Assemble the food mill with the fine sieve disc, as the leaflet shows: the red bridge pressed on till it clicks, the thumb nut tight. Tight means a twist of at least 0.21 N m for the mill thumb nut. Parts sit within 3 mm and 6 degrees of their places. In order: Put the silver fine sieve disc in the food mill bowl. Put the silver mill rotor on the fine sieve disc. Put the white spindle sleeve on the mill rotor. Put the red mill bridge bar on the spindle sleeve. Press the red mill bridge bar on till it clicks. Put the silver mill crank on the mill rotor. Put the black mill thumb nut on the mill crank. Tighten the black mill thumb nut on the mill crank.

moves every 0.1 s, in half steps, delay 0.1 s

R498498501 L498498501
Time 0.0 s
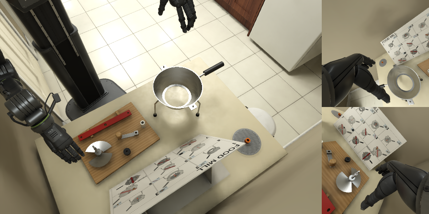C562 R426672312500600500573500431081t513490603i518589604m503590605r489590602l476588586e355655372 L508606385500600500427500568080t513510603i518411604m503410605r489410602l476412586e502557476

hold
Li501500500r500509501l500502501
Lm501500500r500536496l502520506
Li502500500m502500500r502554473l505545497
Lr502544457l506552473
Lr502520462l504533460
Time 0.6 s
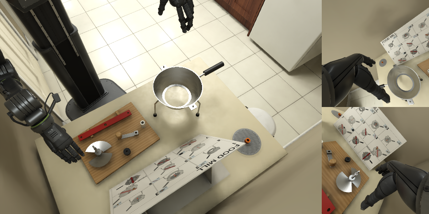C562 R426672312500600500573500431081t513490603i518589604m503590605r489590602l476588586e355655372 L508606384500600500427500568080t513510603i519411604m504410605r489447597l478434591e502557476

hold
Ll500500488
Lr500500498l501500498
Lr500500498l500500498
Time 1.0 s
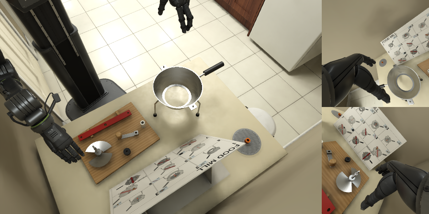C562 R426672312500600500573500431081t513490603i518589604m503590605r489590602l476588586e355655372 L508606384500600500427500568080t513511603i520411604m505410605r491467558l482468552e502557476

Ri501500500r500491501l500498501
Rm501500500r500464495l502480506 Lr500500498l500500499
Ri502500500m502500500r502446473l505455497 Ll500499499
Rr502457456l506449473
Rr502480463l503468461
